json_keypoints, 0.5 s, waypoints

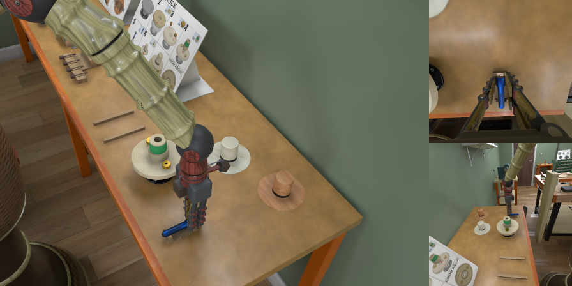R 532 -439 882, 0 0 -100, -2 -100 0, 24. Camera 208 -961 1790, 41 57 -71, 84 -54 5
{"arm": {"points": [532.7, -439.2, 1002.3, 532.7, -417.1, 882.3, 531.7, -460.7, 882.2]}}

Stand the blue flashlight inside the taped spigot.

{"arm": {"points": [468.0, -381.2, 1109.6, 528.1, -354.4, 1007.8, 533.3, -388.8, 1007.8]}}
